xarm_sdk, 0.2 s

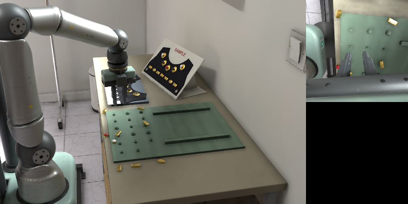R 317 190 88, 0 1 -100, 99 17 1, 24. Camera 213 -959 671, 17 87 -45, 98 -19 0
arm.set_servo_cartesian([317.3, 190.4, 88.2, 179.7, -0.4, 99.5])
arm.set_gripper_position(185)

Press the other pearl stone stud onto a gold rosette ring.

arm.set_servo_cartesian([302.8, 134.2, 87.2, 180.1, -0.1, 102.0])
